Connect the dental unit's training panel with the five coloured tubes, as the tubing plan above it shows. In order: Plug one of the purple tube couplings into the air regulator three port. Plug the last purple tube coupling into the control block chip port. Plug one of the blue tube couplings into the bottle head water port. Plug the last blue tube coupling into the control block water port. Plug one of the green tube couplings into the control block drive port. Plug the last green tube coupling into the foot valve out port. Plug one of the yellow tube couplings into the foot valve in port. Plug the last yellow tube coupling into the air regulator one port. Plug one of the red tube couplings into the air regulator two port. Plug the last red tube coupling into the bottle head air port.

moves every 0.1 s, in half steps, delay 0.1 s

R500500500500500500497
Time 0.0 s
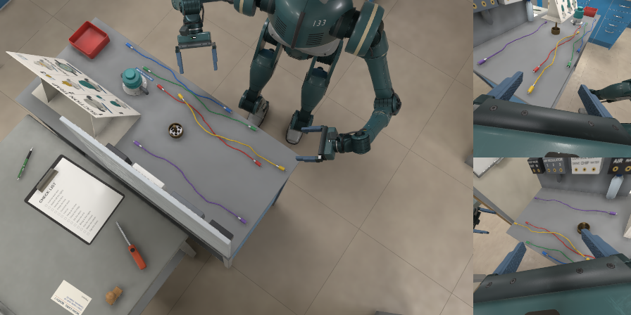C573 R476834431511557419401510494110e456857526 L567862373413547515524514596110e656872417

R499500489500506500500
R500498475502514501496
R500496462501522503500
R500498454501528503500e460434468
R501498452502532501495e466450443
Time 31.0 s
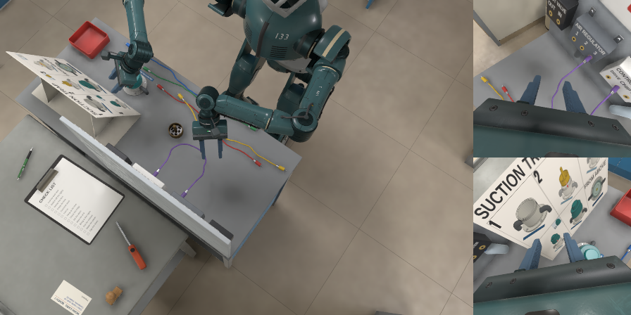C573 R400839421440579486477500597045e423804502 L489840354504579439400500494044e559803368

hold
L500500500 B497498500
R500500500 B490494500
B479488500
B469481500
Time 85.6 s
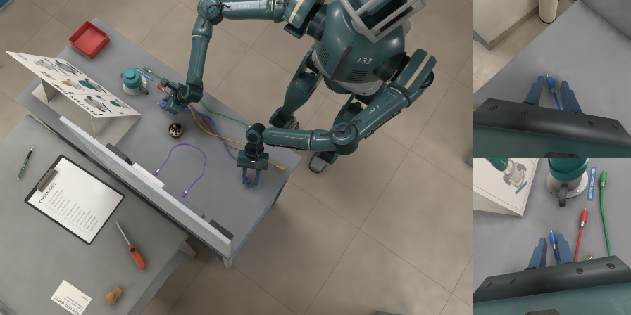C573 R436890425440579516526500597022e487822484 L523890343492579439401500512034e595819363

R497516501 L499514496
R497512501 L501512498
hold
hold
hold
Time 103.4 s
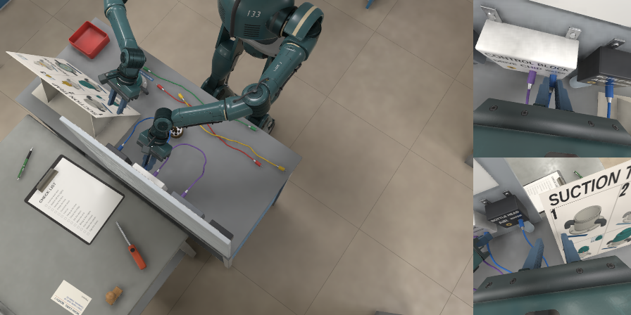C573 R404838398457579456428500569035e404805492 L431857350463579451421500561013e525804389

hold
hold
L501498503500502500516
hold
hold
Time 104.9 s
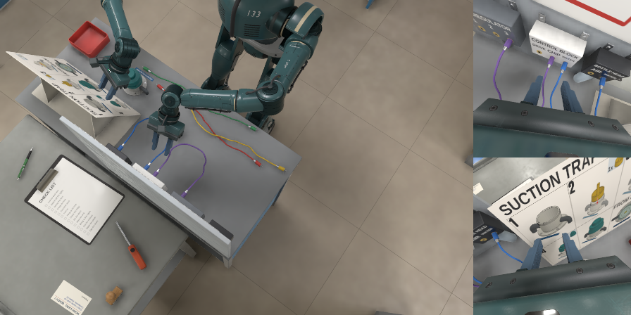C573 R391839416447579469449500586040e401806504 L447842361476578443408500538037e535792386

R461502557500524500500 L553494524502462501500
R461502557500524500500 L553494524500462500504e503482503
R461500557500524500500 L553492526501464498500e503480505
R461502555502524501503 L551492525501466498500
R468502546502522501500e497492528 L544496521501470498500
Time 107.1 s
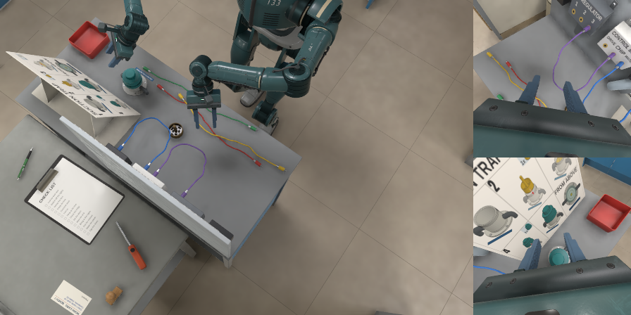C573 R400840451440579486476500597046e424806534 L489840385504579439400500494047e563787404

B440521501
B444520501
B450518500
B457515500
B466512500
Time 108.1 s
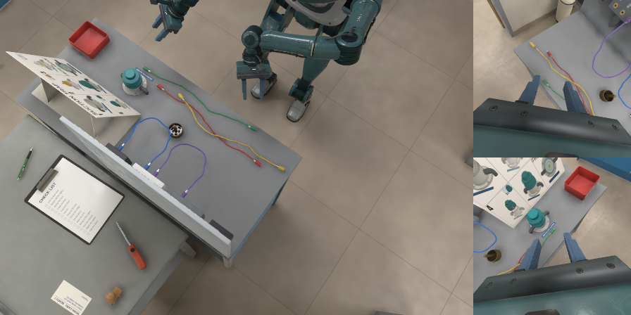C573 R435840474440579485476500597046e455806555 L524840408504579439400500494047e594787425

hold
hold
hold
R496518494500508500500 L498518499500492500500
R491536489500518500500 L498536499500482500500
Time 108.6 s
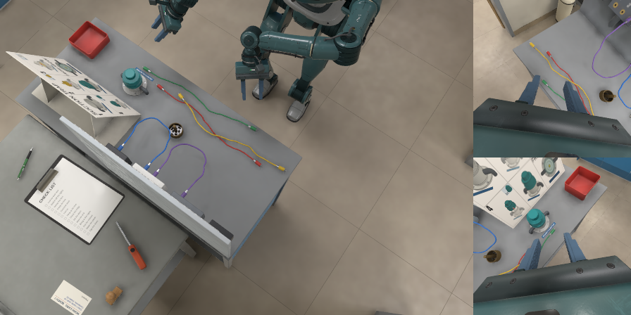C573 R434840473440579486477500597046e455806554 L523840408504579439400500493047e593787425

R487554483500528500500 L496554499500474500500
R483562480500532500500 L496564499500470500500
R484566478499534502500 L496568499500468500500
R484568478499534502500 L496568499500468500500
R484568478499534502500 L496568501500468500500
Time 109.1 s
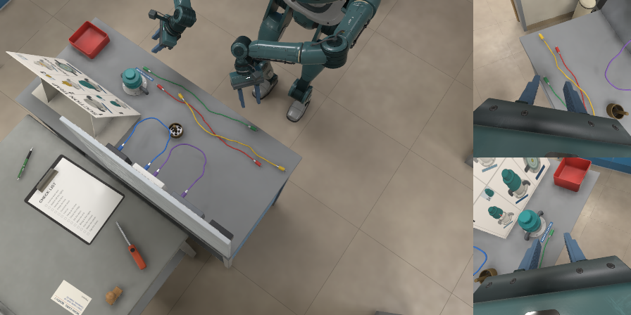C573 R431855468439579503504500600046e458813540 L523856408520579442405500467047e583798428

R483566480500534500500 L496568501497468501500
R484566478500534500500 L496568499497468501500
R486564479499534502500 L496566499500470500500
R488552484499528502500 L496554499500476500500
R491538489499520502500 L497540501500482500500
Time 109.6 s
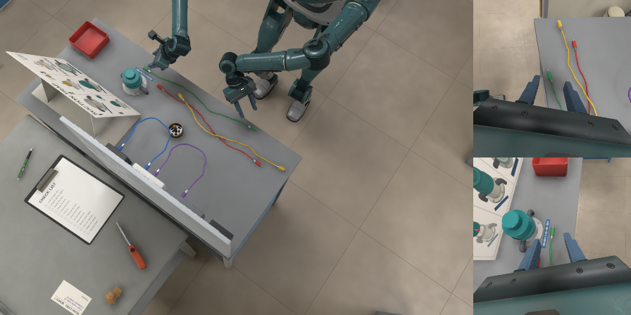C573 R426874463443579523536499593046e466822523 L522874408537579451419501441047e573812435

R496518492 L497520501
R499506497498502499500 L500506500499498502500
hold
R500500500 L500498500500500500500
hold
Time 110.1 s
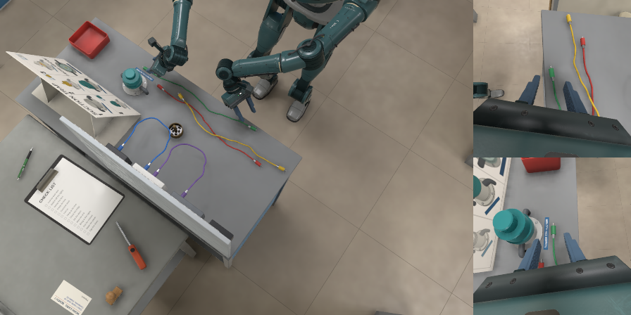C573 R425877462444579526542500591046e467823520 L521878408539579452423500436047e572814436

hold
hold
hold
R487516506500500500490 L508516488500500500491
R475532513500500500481 L516532478500500500483
R469542517 L521542473
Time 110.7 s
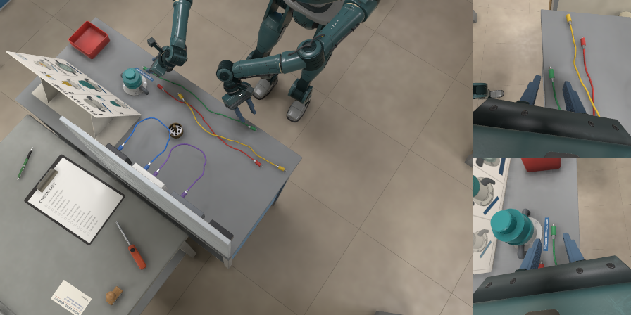C573 R423881463444579526542500591034e467825521 L523881405540579453423500436036e573815436

R471544518500500500491 L521542475500500500493
R479542514 L517538480
R485534506 L508532488
R492526504 L504526493
R495520503 L503520497
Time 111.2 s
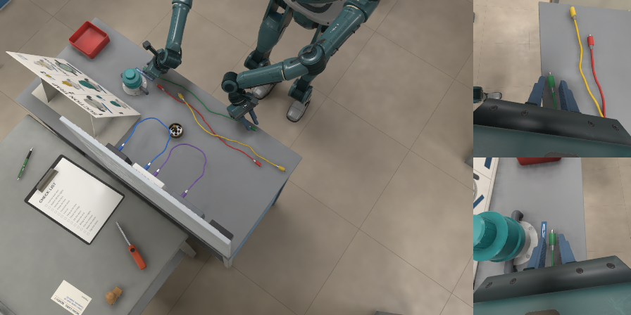C573 R417891466444579526542500591025e468829521 L526891401540579453423500436029e574821435

R497516501 L503516497
R500512500 L501512498
R500508500
hold
hold
R500508500501500498475 L500504500500500500471
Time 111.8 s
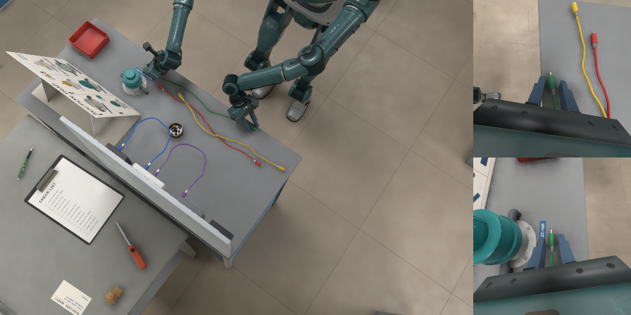C573 R417892466444579526542501591024e469830521 L527893400540579452423500436029e574822435

hold
hold
hold
hold
hold
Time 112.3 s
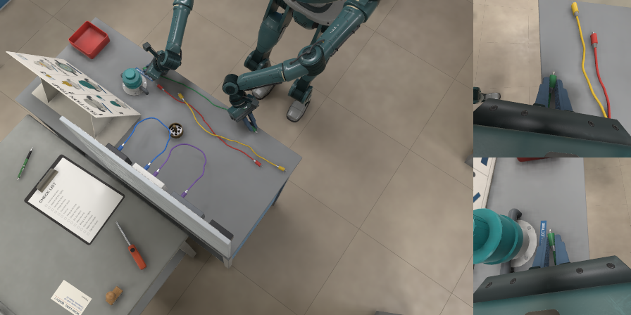C573 R417892466444579525542501591012e469830521 L527893400540578452423500436012e574822435

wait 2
R504482499503496499500 L493480502502504501500
R512454495503490499500 L485452506502510501500
R518422489500486500500 L480422510500512500500
R523406487500484500500 L479408512500514500500
R532406479500480500500 L481404506500520500500
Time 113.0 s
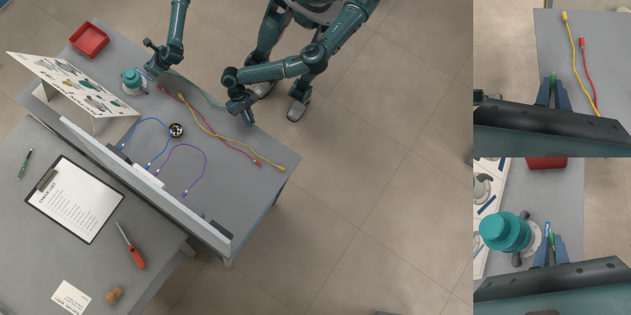C573 R421878464442579520533500594012e465823525 L523878402535579449418500443012e576813433

R541412471500476500500 L487408500501526498500
R550422464500472500500 L499420491501530498500
R556434457501468498500e497462501 L507434484500532500500
R561448455501464498500 L512448475500534500500
R562456453500464500500 L515456473500534500500
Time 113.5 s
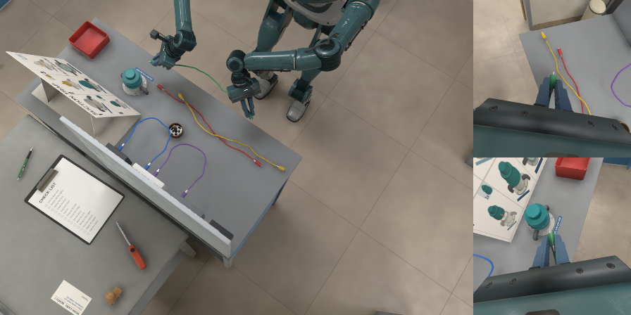C573 R434858454439579503505500600012e463813526 L523858399519579441405500469012e586799427

R562464453500464500500 L518462470500534500500
R562466453500464500500 L521466469502534501500
R564470453500464500500 L523472469503534499500
R564474453500464500500 L525474468501534498500
R562476451501464498500 L525476468500534500500e566480486
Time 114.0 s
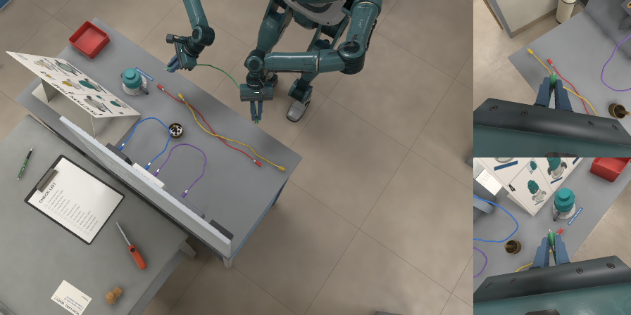C573 R451849441441579482471500596012e465809523 L529849391500579439400501501012e602792420

R564478451501464498500 L526476466500534500500
R564478451500464500500 L526478466500534500500
R564478453500464500500 L526480466500534500500
R562476451500464500500 L526478466500534500500
R562478453500464500500 L526476466502534501500
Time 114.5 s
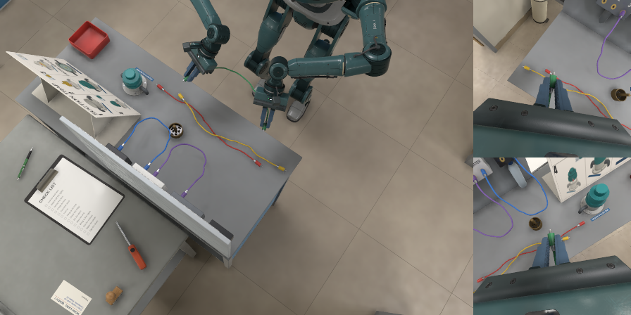C573 R468843428450579464441499581012e469807516 L536843382480579442406501533012e621790418

R564478453501466498500 L526478466502536501500
R562478453499466497500 L525480468500534500500
R553480460498470499500 L521482473500528500500
R541486471500476500500 L516484478500522500500
R522492484500488500500 L508492488500512500500
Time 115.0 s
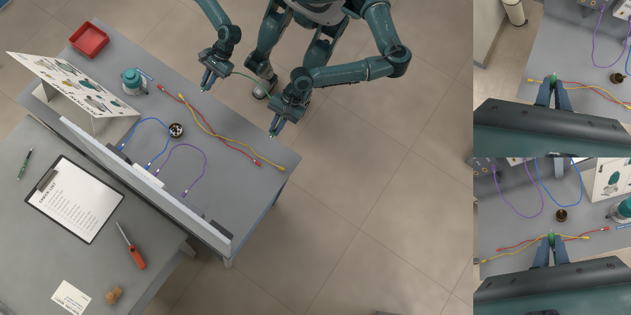C573 R483837416463579451420500561012e473805511 L541837374464579450418500558012e634792418

R506498494 L501498496500504500500
hold
hold
hold
hold
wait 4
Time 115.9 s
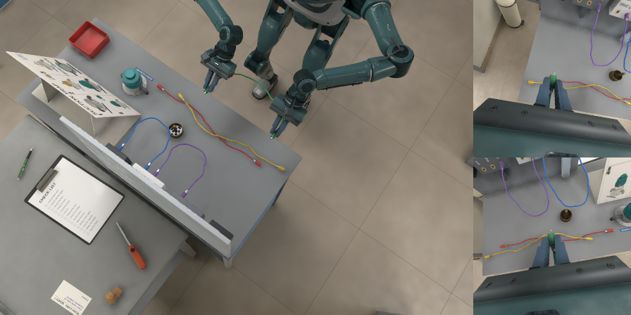C573 R484837416463579451420500560012e474805510 L542837374464579450419500559012e635792418

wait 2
B503501500
B512503500
L501502498 B524506500
B536509499
B546512499
B554514499
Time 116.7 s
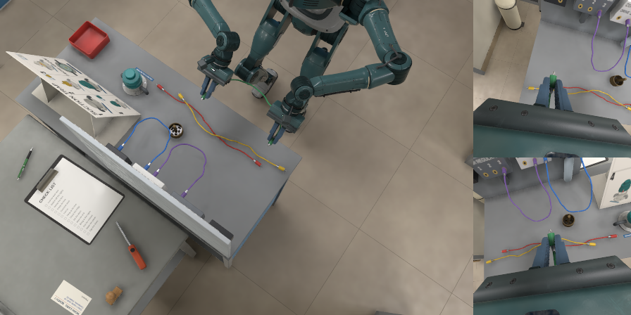C573 R479837405463579451420500560012e468805496 L537837363463579450420500559012e629792404

B559515500
B562515499
B562515499
B559515499
B553514500
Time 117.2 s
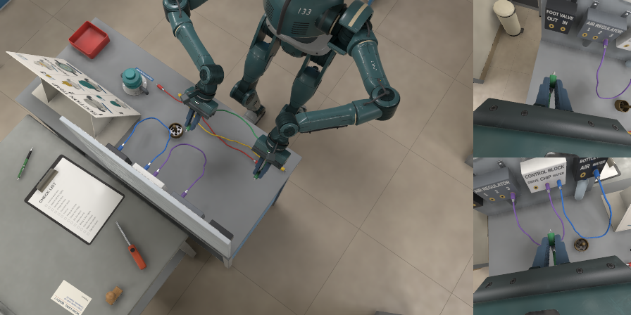C573 R466837374463579451420500560012e455805465 L524837331463579451420500560012e616792372

B545512500
B536509499
B525506499
B513503500
hold
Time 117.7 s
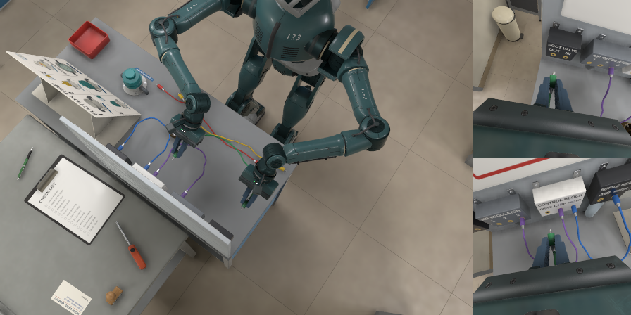C573 R458837354463579451420500560012e448805449 L515837312463579451420500560012e609792356

hold
hold
hold
hold
hold
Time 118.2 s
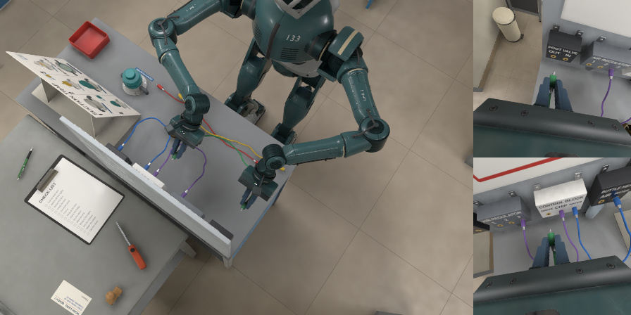C573 R458837355463579451420500560012e448805449 L516837312463579451420500560012e609792356

hold
hold
hold
hold
hold
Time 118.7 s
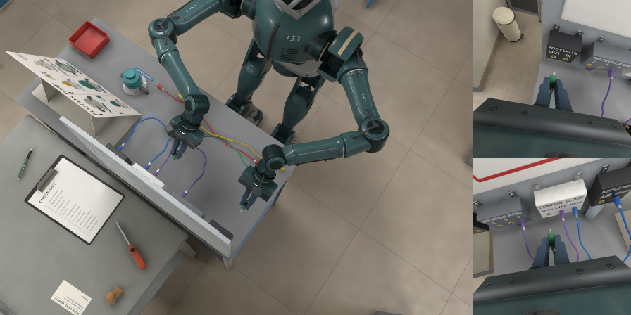C573 R458837355463579451420500560012e448805449 L516837312463579451420500560012e609792356

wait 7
R496520494 L496520494
R492542487 L492544487
R488562477500498500500 L488564479
R486570472 L485570476
R482560471 L481560473
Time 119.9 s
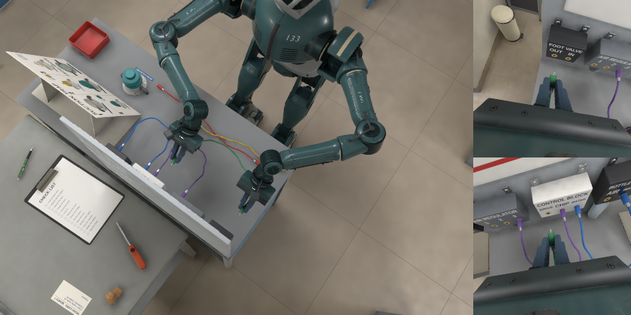C573 R456847351464579451420500559012e450811447 L514847309463579451420500560012e605797354

R480542470 L480544470
R483526475 L483526475
R487514483 L487514481
R494504492
R499500497
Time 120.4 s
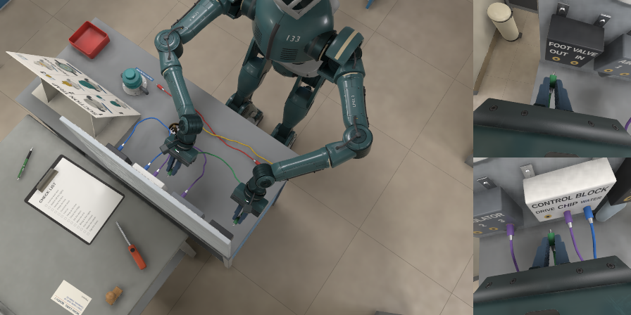C573 R452856345464579451420500559012e453814444 L509856302463579451420500560012e599801354

hold
hold
hold
hold
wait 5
R494500492 L494502492
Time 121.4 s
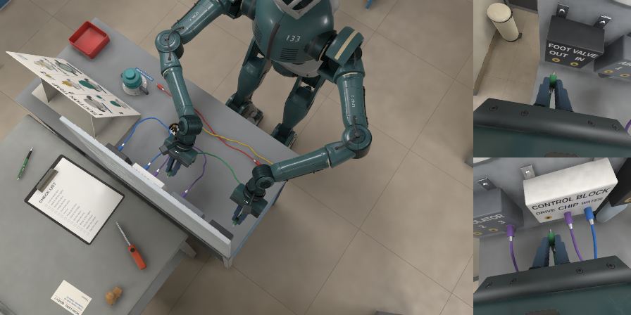C573 R452856345464579451420500560012e453814444 L509856303463579451420500560012e600801354

R488502486 L488502484
R488502484 L487502483
R490502484 L490500484
R492498487499498502500 L492500487
R491500489 L491500489
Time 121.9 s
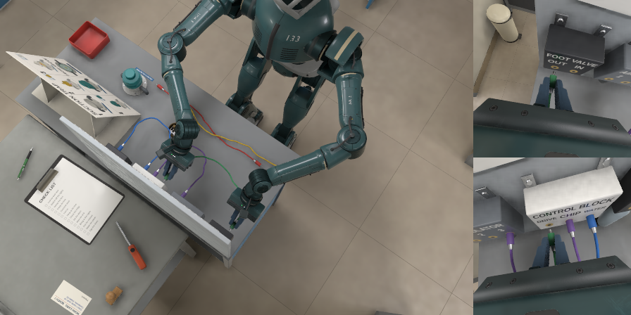C573 R449856341464579450419500559012e456814441 L506856298463579451420500560012e595802354

R491500489 L491500489
R493500489 L491500489
R491498489 L491500489
R490498486 L490500486497502501500
R487498483 L487500483
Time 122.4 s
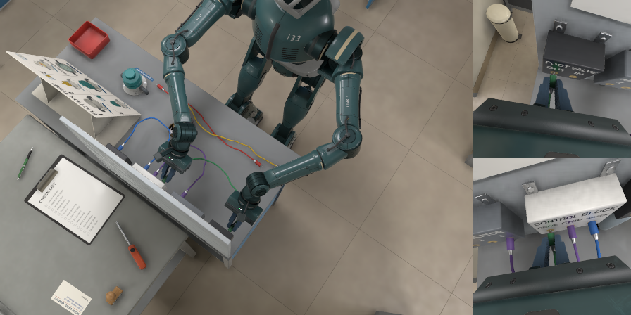C573 R447856339464579451419500559012e458814439 L505856297464579451420500560012e592803354

R485498480 L485500480
L485500480
L488500484
R494500494 L496498494e500490500
R498500499 L499498497e506488500
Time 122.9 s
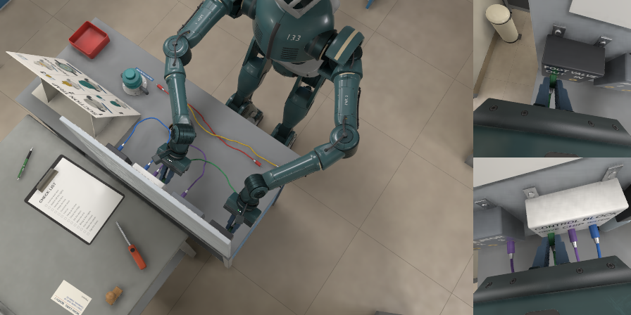C573 R446856337464579451419500559012e459814438 L504856295464579451420500560012e591803354

R500500500 L500498500e507498498
R501500503 L501498503e507502498
Le503500499
L499498502500500500500
hold
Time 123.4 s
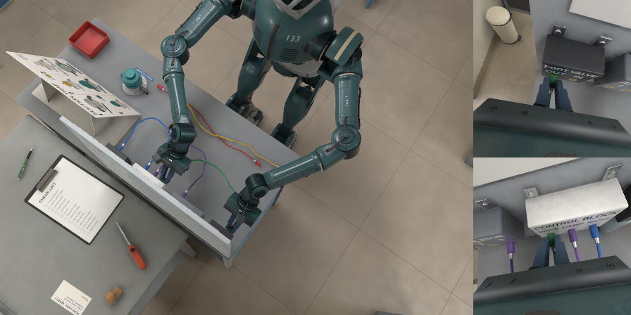C573 R446856338463578450419500559012e458814439 L504856295463579451420500560012e592802354

hold
R501500503501500498516 L501498503500500500516
hold
hold
hold
